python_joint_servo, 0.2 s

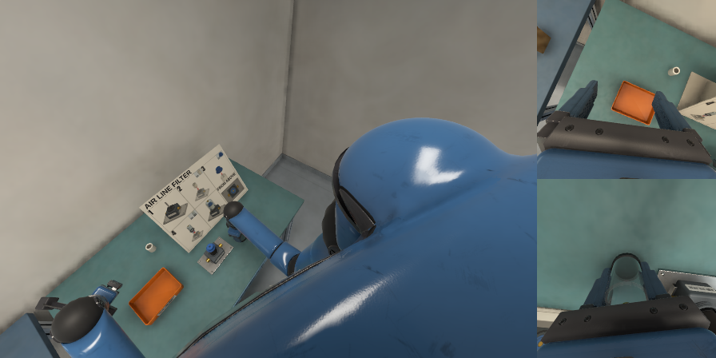R joints -7 0 90 0 -90 -27, 431 -174 883, 0 0 -100, -55 83 0, 48. L joints 3 -10 131 -12 -94 -159, 442 282 1086, 44 23 -87, 47 -88 0, 94. Torso joints 845. Base. Camera 86 -48 1763, 46 -39 -80, -65 -76 0
right.servo_j([-0.116, -0.002, 1.565, 0.003, -1.564, -0.469])
right.gripper.move(0.048)
left.servo_j([0.054, -0.173, 2.294, -0.213, -1.638, -2.774])
left.gripper.move(0.094)
torso.move(0.845)
base.move(0.000, 0.000, 0.000)

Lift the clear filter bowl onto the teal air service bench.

right.gripper.move(0.066)
